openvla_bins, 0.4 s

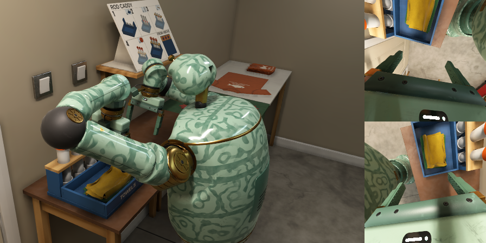R -148 18 1233, -24 94 24, -89 -31 32, 110. L -239 91 1064, -20 90 40, 89 34 -31, 110. Base. Camera 805, 7 -91 -42

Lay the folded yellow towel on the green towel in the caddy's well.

done
